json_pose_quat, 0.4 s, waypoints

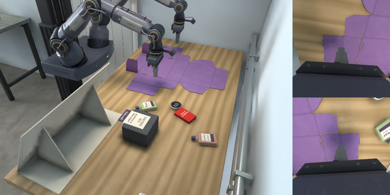R 615 -182 852, 0 2 -100, 1 -100 -2, 0. L 611 254 852, 0 -2 -100, 1 -100 2, 0. Base. Camera 929 -1087 1459, -29 73 -62, 93 38 0
{"right": {"position": [0.615, -0.182, 0.852], "rotation": [0.010, -1.000, -0.005, -0.001], "gripper": 0.000}, "left": {"position": [0.611, 0.254, 0.852], "rotation": [0.009, 1.000, 0.003, 0.002], "gripper": 0.000}, "base": [0.000, 0.000, 0.000]}

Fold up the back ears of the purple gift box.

{"right": {"position": [0.671, -0.189, 0.798], "rotation": [-0.026, -1.000, -0.006, -0.009]}, "left": {"position": [0.668, 0.261, 0.797], "rotation": [-0.027, 1.000, 0.003, 0.008]}}
